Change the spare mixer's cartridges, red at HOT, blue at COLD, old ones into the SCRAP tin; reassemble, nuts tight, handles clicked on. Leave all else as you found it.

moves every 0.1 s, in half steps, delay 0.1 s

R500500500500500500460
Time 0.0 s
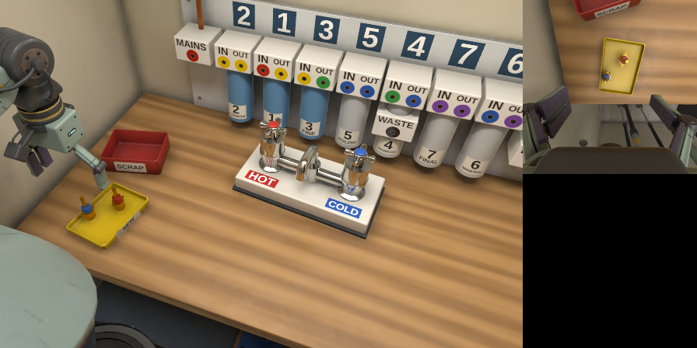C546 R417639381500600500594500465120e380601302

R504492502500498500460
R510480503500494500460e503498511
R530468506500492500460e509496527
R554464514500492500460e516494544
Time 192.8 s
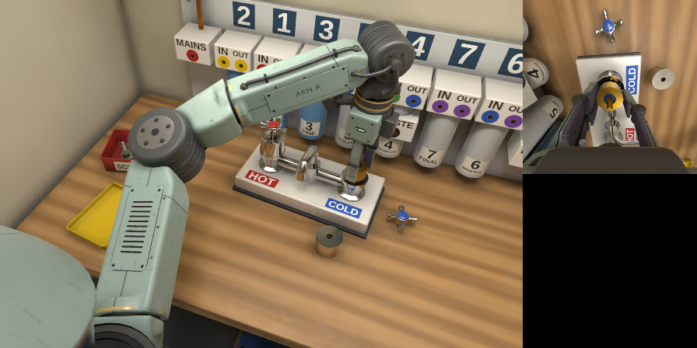C546 R549643392500600500441500419039e466609369

R503504499500620500500
R503504499500620500500e503514504
R501504498500620500500e498494499
R501504498500618500500e496492498
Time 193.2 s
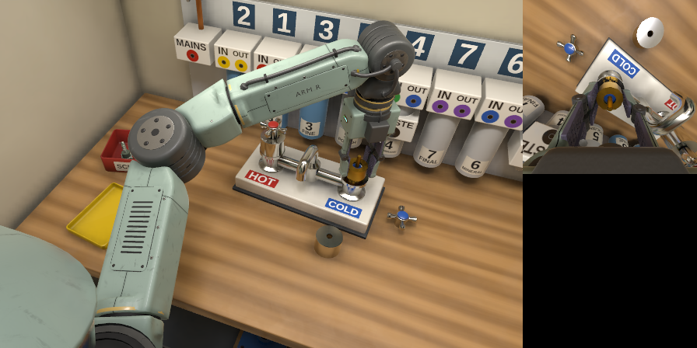C546 R549643393500600500400500492039e466609369

R501504498500620500500e499504502
R501504498500620500500
R501504498500610500500e503514504
R501504498500572500500
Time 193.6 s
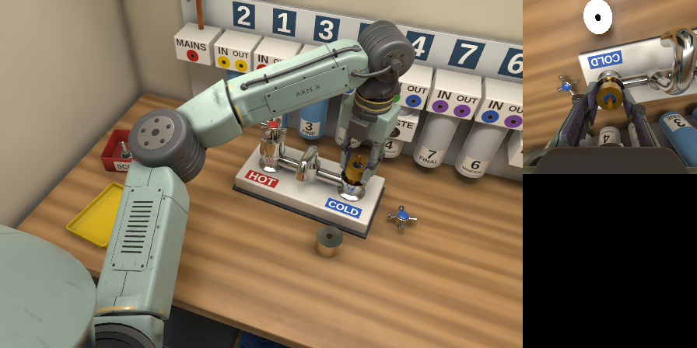C546 R549643392500600500428500569039e467610369

R501504498500528500500
hold
hold
R500504500500492500515
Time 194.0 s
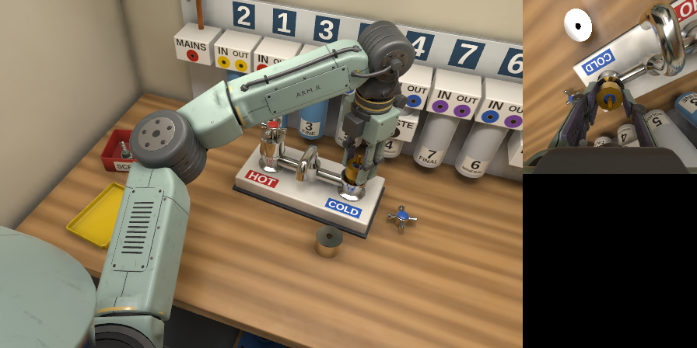C546 R549643392500600500444500583039e467610369

R500504500500476500500
R500502500500438500500e496492498
R500500500500404500500
R500498500500386500500e496484495
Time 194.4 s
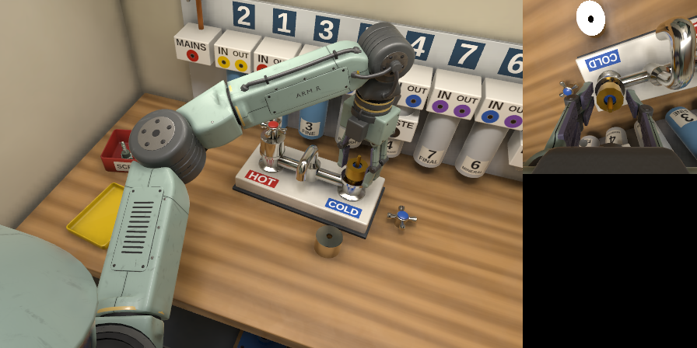C546 R549643392500600500422500562054e467610369

R500500500500382500500
R500498500500382500500e496480494
R500498500500382500500
R500498500500380500500e496476491
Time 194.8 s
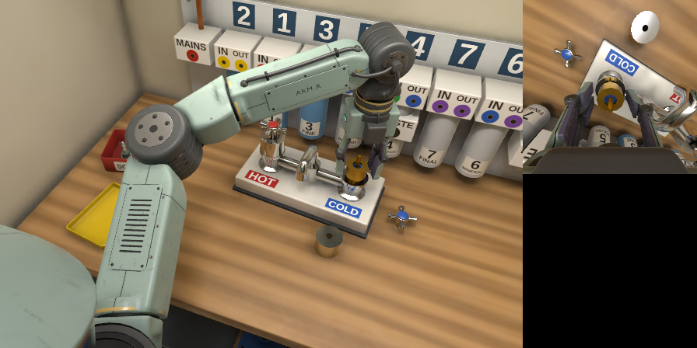C546 R549643393500600500401500483054e466607368

R500500500500380500500
R498500499500382500500e496476491
R500500500500380500500
R500498500500378500500e499472488
